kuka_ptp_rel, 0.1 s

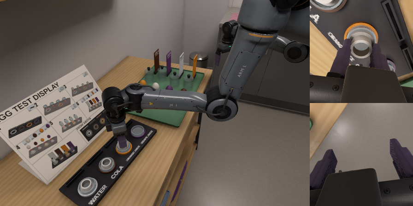R joints 17 -3 -11 80 -1 -97 12, 523 -148 92, 0 0 -100, 0 -100 0, 94. L joints 1 7 54 91 28 -98 -2, 241 619 70, 0 0 -100, 98 -19 0, 36. Torso joints 606. Base. Camera -299 709 680, 71 -32 -63, -44 -89 -4

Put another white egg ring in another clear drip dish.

L: PTP_REL {A1 0.18, A2 -0.29, A3 0.21, A4 -0.52, A5 -0.08, A6 0.72, A7 -0.15}
L: GRIP(31.0)
